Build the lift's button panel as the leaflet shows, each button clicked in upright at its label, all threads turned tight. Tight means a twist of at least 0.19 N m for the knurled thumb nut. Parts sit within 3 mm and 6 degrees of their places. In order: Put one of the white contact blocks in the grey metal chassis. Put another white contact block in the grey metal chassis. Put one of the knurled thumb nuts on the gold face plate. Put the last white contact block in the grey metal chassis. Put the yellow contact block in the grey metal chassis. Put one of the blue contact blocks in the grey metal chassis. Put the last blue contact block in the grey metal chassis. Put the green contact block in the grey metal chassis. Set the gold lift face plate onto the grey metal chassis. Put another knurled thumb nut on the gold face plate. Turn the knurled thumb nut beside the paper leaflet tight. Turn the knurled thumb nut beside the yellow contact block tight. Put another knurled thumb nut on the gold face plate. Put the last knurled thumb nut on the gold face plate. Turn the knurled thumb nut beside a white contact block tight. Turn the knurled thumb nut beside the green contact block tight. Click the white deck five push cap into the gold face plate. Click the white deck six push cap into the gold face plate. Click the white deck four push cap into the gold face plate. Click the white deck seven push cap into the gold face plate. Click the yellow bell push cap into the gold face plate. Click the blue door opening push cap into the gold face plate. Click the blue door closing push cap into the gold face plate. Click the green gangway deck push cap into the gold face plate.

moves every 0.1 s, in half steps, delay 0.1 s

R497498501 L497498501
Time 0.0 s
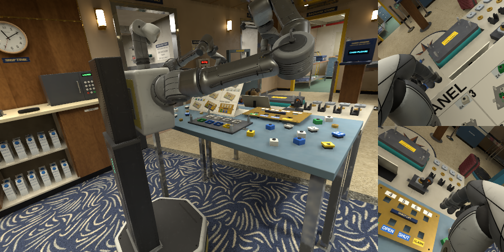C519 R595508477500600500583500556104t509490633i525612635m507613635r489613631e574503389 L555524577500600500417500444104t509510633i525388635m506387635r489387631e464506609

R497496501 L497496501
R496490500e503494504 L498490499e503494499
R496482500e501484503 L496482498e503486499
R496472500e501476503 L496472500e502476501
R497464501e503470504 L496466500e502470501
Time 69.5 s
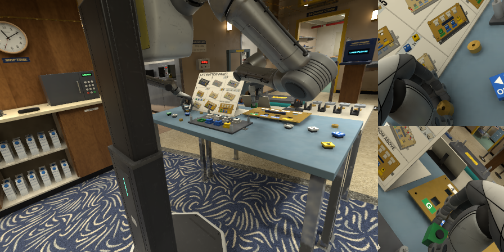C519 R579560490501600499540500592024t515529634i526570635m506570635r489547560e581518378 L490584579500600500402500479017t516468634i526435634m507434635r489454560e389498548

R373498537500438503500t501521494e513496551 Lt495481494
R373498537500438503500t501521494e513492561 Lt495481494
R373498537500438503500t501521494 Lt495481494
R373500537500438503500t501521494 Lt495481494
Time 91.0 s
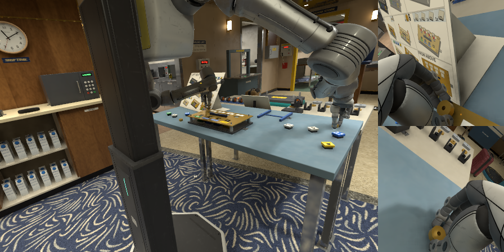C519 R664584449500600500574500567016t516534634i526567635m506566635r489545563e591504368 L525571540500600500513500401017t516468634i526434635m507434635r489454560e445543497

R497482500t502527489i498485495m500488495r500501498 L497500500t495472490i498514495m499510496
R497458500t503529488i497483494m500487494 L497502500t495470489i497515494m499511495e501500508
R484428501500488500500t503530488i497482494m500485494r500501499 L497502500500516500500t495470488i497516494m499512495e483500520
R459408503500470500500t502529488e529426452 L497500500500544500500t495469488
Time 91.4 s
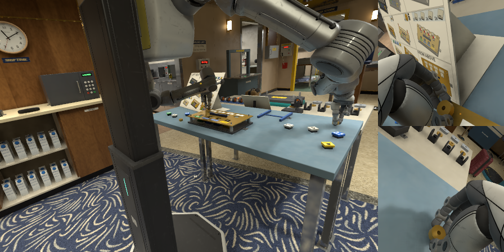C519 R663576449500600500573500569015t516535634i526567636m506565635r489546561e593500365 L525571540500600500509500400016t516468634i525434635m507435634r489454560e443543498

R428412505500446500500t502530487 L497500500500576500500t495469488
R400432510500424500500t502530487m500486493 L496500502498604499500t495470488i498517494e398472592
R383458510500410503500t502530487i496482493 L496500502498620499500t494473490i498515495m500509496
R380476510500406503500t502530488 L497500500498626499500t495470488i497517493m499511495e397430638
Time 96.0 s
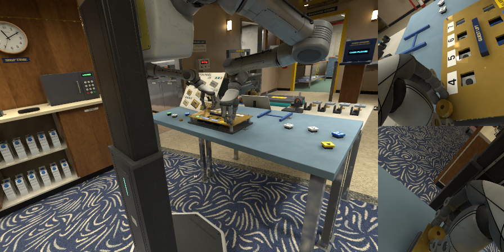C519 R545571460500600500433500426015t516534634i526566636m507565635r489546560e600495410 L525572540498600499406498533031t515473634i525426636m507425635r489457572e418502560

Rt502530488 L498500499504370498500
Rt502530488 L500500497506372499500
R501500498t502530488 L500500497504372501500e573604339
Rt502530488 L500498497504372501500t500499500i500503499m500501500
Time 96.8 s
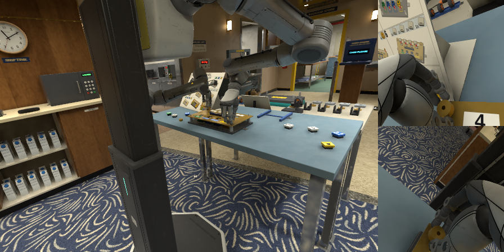C519 R545571460500600500433500426015t516534634i526566636m507565635r489546560e600495410 L525571540501600498486499401023t515469635i525431636m507430636r489457572e437543500

Rt502530488 L500498497502470504500t500499499i500503499m500500499
Rt502530488 Lt501487496i498509497m500505497r500500498
Rt502530488 Lt503475492i498514495m499511495r500500497
Rt502530488 Lt504468487i497518493m499515493r500500497
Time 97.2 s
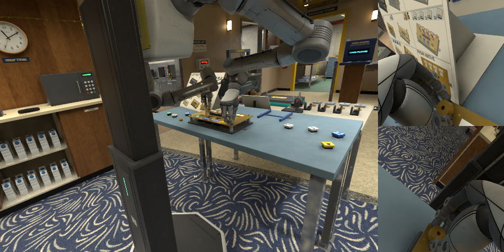C519 R545571460500600500433500426015t516534634i526566636m507565635r489546560e600495410 L526571540500600500513500401018t516467634i526433636m507433635r489457571e446543493

Rt502530488 L498498499500504500500t503473490i497516495m499512495r500500497
R498500499t502530488 L497498500500528500500t502479493i497513496m500509496r500500497e470498528
R498502499500504500500t502530488 L498498503500556500500t502479493r500500497
R498502499500526500500t502530488 L498500503500588500500t502477492i497514495m500510496r500499497e408486577
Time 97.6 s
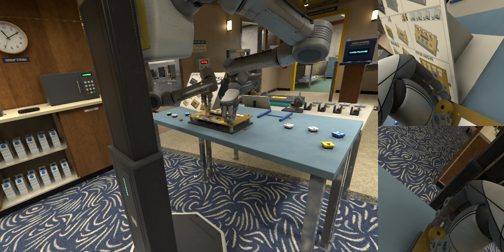C519 R545571460500600500433500426015t516534634i526566636m507565635r489546560e600495410 L526571540499600500500500400015t516466634i527434636m506435635r489457566e440543498

R498500499500556500500t502531487m499487494 L499500502498612499500t502473490i497515495m500511495r500499497
R500502497500588500500t502531488 L499498502498624499500t503470488i497516494m500512495r500499497e384450628
R501502498502612501500t502531487 L500498500498626499500t503468487r500499497
R500502497502624501500t502531487 L498498499498628499500t503468487i496516494
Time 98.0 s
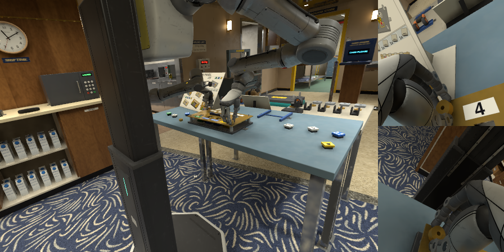C519 R545571460500600500411500454015t516534634i526566636m506564635r489546560e600496400 L526572540499600500439499421015t516466634i527435636m506435634r489456563e424538514

R500502497503626500500t502530488 L500498497497626498500t503468487m500512494r500499498e450380666
R500502497503626500500t502531487 L500498497497626498500t503469487r500498499
R500502497503626500500t502531487e415558358 L498498496496626499500t503469487
R500500497504622501500t502531487 L497498498496622499500t503469487e563346639
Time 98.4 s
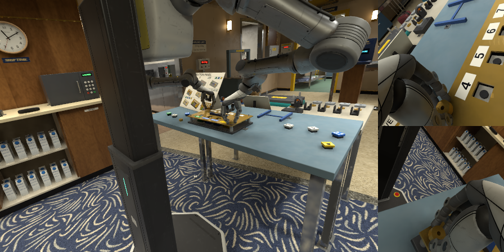C519 R546571460501600500412501548015t516534634i526566636m506564635r489546560e590504365 L526572540499600502400499510015t516466634i526434636m506435635r489454560e416507555

R498500496504618501500t502530488e344600388 L498498499496616499500t503469487
R497500498504614498500t502530487 L497498500497612500500t502469487e603408566
R497500498502614497500t502531487 L497498498497612500500t502469487
R497500498502618497500t502531487 L497498498496616502500t502470487
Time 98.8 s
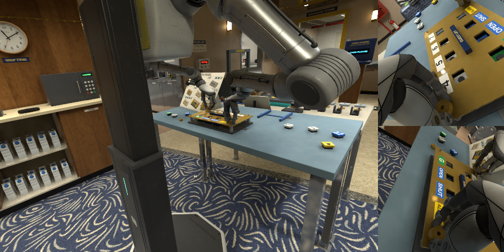C519 R546571459500600500466500594015t516534634i526566636m506564635r489546560e565519350 L525572540500600501432499573015t516465634i526434636m506435635r489453560e430489569

R497502500501624498500t502531487 L497498498498622503500t502472489
R498502499501628498500t502531487 L497498498499626502500t501486496i498508498m500506498
R497502498500628497500t501529489i497483493m500489495e281542587 L495498497499626502500t500499500i500499500m500501500
R497502498497628498500t500515496i498492497m500495498e382526590 L497498498500604503500t500500499m500499500
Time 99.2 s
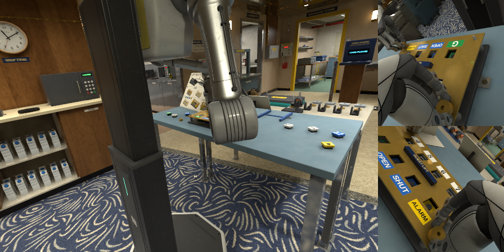C519 R545571459500600501549499587015t516534634i526566636m506564635r489546560e515536352 L526572540501600500510500599015t516466634i526434636m506434635r489453560e452486569

R496502499498626499500t500499500i499500500m500499500e468526593 L498498499500572503500t500499500i500499500
R496500499500606497500m500501500e508522582 L500498500502522501500t500499499i500498500m500499499
R496500499500572497500i500501500e502516566 L500498500502472501500i500498500m500499499
R496500499498522499500t500500499 L500498500502428501500t500503500i500494500m500496500r500501501
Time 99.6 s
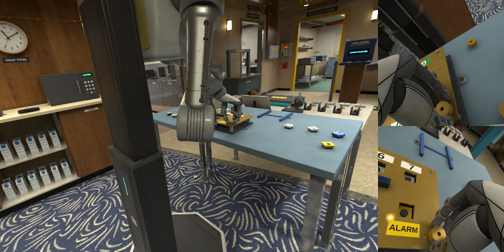C519 R545571459501600501598499522018t515532634i526567636m506565635r489546560e501541369 L525572540500600499558501582020t515469634i526433636m506432635r489453560e465486567

R496500499499474502500t500499500i500501500m500501500 L498498499502396501500t499505500i500494500m500493500r500502505e414504517
R498500499499428502500t499495500i500505500m500505500r500500501 L497498498500378500500r500503507
R500500497500396500500t499495500i499507499m501508499r500498505 L498498499501374498500t500502500m501498500r500502507
R501498496502382501500i500505499m501508499r500497507 L498498499501376498500r500501505
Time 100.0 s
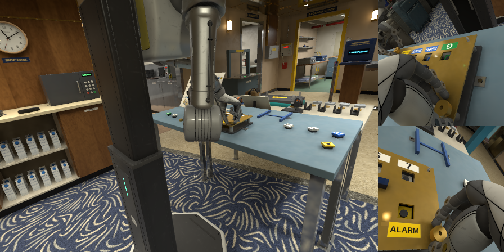C519 R545572459501600499591499541026t515529634i526571636m505570635r489546561e515540361 L525572540499600500486500599031t515473634i526426636m506425635r489456566e443487570

R501498496502382501500t500499500i500502500m501504500r500498507 L500498497501380498500r500500504e386524485
R502498497500384503500m501500501r500500505 L501498496500384497500e385560458
R501498498500386503500i500499500r500500504 L500498493499386494500
R501496498500384503500m500499500 L500496493501384496500
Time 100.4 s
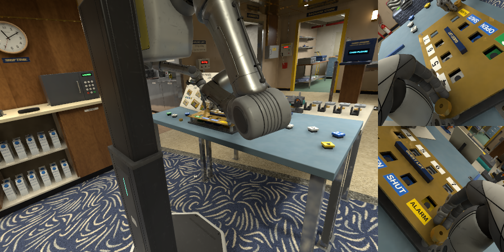C519 R545572459502600499541500591032t515527634i526575635m507575635r489543569e543530349 L525572541497600500423498564031t515473634i526426636m507425635r489456571e427492567

R501498498500380503500 L499496494502378497500e433648366
R501498498500378503500 L500498497503374495500
R504498498499380504500 L500498500505376496500
R504496498498384503500 L500498500504380498500
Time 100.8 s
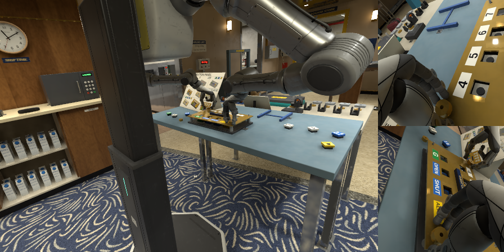C519 R545572459502600500459501591031t515527634i526574635m507574635r489543571e584506356 L525572540499600498401498486031t515473634i526426636m507425635r489456571e413519543

R506498499498384503500 L498498499503380500500
R503498500496382502500e577382685 L497498500504378501500i500503499m500501500e593574360
R502496501497380500500 L498498499504376501500t501496500i500506499m500504500
R497496500497376500500m500499500 L498498496503378502500t501493501i500509500m500507501e625532390
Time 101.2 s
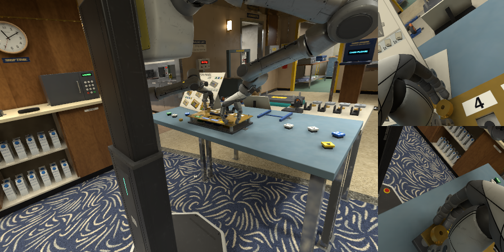C519 R546572459502600501405501532031t515527634i526574635m507574635r489543571e608479388 L525572540500600498444499417031t515473634i526426636m507426635r489456571e425539512

R496496502497374500500t501504500i500496500m500496500 L497498493503404502500t502490500i500509500m500510500
R493496503496376499500t501507500i500493500m500492500 L498496496503438502500t501496500i500504500m500505500
R493496503496404499500t502510500i500490500m500490500 L498498499502470501500t500495499i499504499m499503499
R495496504496436499500t501509500i500496500m500495500 L496498499502488501500t502483495i497509497m499509496r500500498
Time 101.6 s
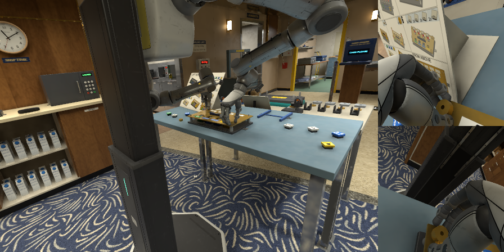C519 R546572459500600502415501448024t515530634i526570635m507570635r489543571e608472417 L526572540500600499508499400019t515468635i527433636m507432636r489456571e444543495

R497498500497468498500t500502500 Lt503471489i497515495m499514493r500500497
Rt501514495i498493497m499492496r500500498 Lt504467486i497517493m499516492r500500497
Rt503526489i497487495m499487493r500500497 Lt504467486i497519493r500500497
Rt503531487i497485494m499485492r500500497 Lt503468487m499516493r500500497
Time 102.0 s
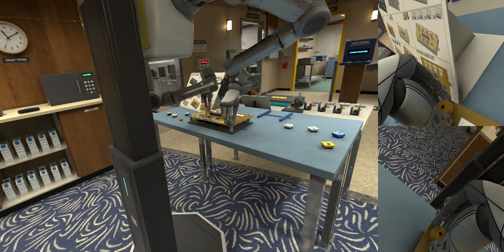C519 R546572459500600501433501426018t516533634i526567635m507568636r489543571e605472426 L526572540499600500513500401016t516466634i527433636m507433635r489456568e446543494

R496498499500502500500t503531488i498484495m500484493r500500497 L497496500500502500500t503468487r500500497
R497498498500524500500t503530488r500500497 L499498502500524500500t503468486r500499497
R495498497500552500500t503531487r500500497 L498498503501552498500t503468487r500499497e446498545
R495500497500584500500t503531487r500500497 L498498503500586497500t503468487i495516494m501513494r500499497
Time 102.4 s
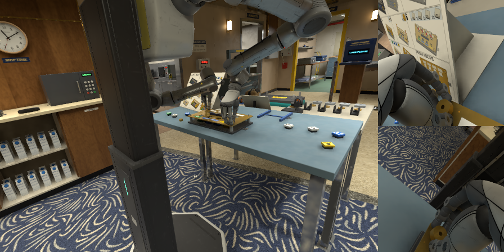C519 R546572459501600500425501433016t516533634i526565635m507567635r489543566e607473422 L526572540499600500502500400014t516466634i528435636m505435635r489456564e441543497

R496500499502610501500t503528489i497489496m498485494r500501497e523506386 L500498503498610499500t503469487m501512494r500499497e390472603
R496500499502624501500t503531487i497488495m498484492r500501497 L499498502498624499500t503469488m500512495
R497498500503626500500t503531487 L500498500498628499500t503470488i497516494m499511495r500499499
R496498502503624500500t503531487r500501498e478562334 L501498498498626499500t503470488e422410653
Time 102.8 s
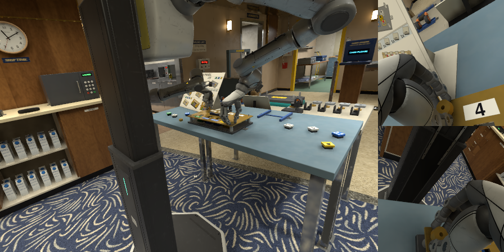C519 R545572459501600499400501493015t516534634i526564635m506567635r489544563e610474404 L525572540499600500441499419015t516466634i526434636m506435635r489454561e424538513

R496498502504622501500t503531487m500484493 L500498497497624498500t502471489
R496498502504618501500t503531487r500502499 L500496497497618498500t502471488i496515494m501511495
R496498502504616501500t503531487 L500496497497616498500t502471488
R498498503506614499500t503531487 L498496496496616499500t502471488
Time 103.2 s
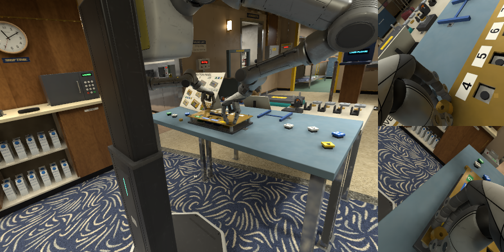C519 R545572459500600498437501577015t516533634i526564635m507567635r489546560e594497363 L526572540499600501400499503015t516466634i527435635m506435635r489454560e415510552

R499498502505616496500t503532487 L497496498496614499500t502470488
R502498501502616497500t503532487i498489496 L496498499497612500500t502468487i497515494m500512494e600392581
R502498501502616497500t503532487 L496496499497612500500t502467486i496516494m500513494
R502498501502618497500t503531487 L497496498496616502500t502468487i496518494
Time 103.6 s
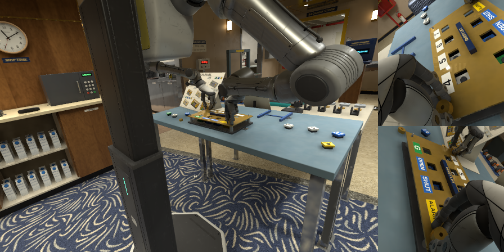C519 R545572459499600499502501600015t516533634i526564635m507567635r489547560e567518350 L526572540500600502426499568015t516465634i527435635m506434635r489454560e428490568

R501498498501622496500t503532487 L498496496496620502500t502469487i496518493m499515494
R501498498500624497500t501521493i498493498m499489496e292578575 L496496495499624502500t501479493i497512496m500510496
R501498498498626496500t500505499i500498499m500497499 L495496497499626502500t500495499i499502499m500502499
R502498497500616497500t500499500i500501500m500501500e344534615 L495496497500616503500t500500499i500499500m501499500
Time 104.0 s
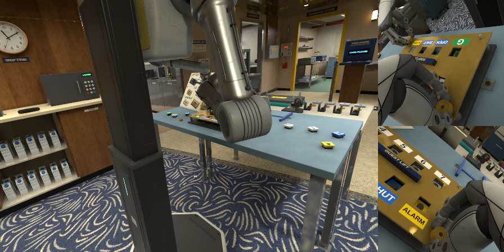C519 R545572460499600501576500565016t516533634i526564635m508567636r489547560e525537356 L526572540501600500501500600015t516466634i527435636m506434635r489454560e450486570

R501498496498586499500 L497496498500586503500t500500499i500498500
R498498496498544499500i500501500m500501500 L498496499502544501500i500498500m500500499
R495498497498492499500t500501500i500501500m500501500 L501498498502492501500t500499500i500498500m500499500
R495500497498444499500t500498500i500504500m500503500e567494444 L501498498502444501500t500501500i500496500m500497500
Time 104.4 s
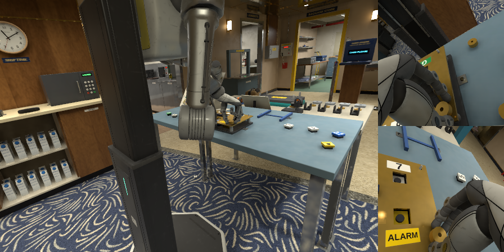C519 R545572459500600501600500509020t515531634i526566635m508569636r489547560e501542373 L525572540500600499558501581020t515469634i527433636m507432635r489454560e465485567

R498500496498406499500t499495500i500508500m500507499r500498504 L500498497502406501500t499505500i500493500m500493500r500501504
R500498497500384500500t499496500i499508500m499506499r500499506e666462398 L500498497502384501500i499494500m500493499r500503507e400504517
R500498497502374501500i499504500m499503500r500499506 L498500499501374498500i499497500m500497500r500503507
R500498497502374501500m499499500r500499506e715418433 L500498500501374498500t500501500m500501500r500501506
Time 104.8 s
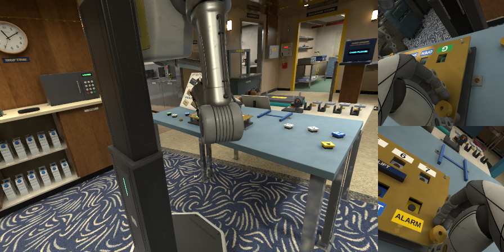C519 R545572459501600499572499569032t515527634i526574635m507576635r489545565e532535353 L525571540499600501495499600032t515473634i526426636m507424635r489456566e446486570

R500498497500378503500 L497500498500378497500
R500496497500382503500m500499500r500499503 L498498496500384497500e384546469
R500496497500384503500 L499498494499386494500r500500501e385586438
R500496497500384503500t500501500 L499496494501386496500
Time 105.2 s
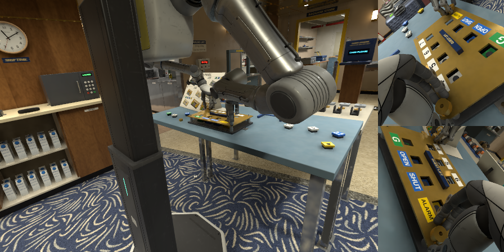C519 R545572459502600500506500600031t515527634i525574635m507574635r489544570e563520349 L525572541497600500429498570031t515473634i526426636m506426635r489457570e429490568

R501496498498384503500r500500501 L499496494502384497500t500499500r500500501
R503496500498386503500 L498498496502384497500e452646357
R506496499498386503500 L498498499503382495500
R504496498498386503500e590366687 L498498499504382498500
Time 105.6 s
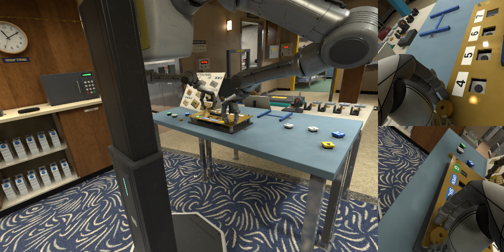C519 R545572459502600500432501573031t515527634i525574635m507574635r489544571e598493368 L525572540498600498400498498031t515473634i526426636m506426635r489457571e414514548

R504498498496384502500 L498498499506380499500
R500496500496378502500e519432676 L500498497504376501500e583588353
R497496500496374502500t500503500i501498500m500497500 L498498496504374501500t500497500i500504500m500503500
R496496499496374502500t501506500i500495500m500494500 L500496497504374501500t501494500i500507500m500506500
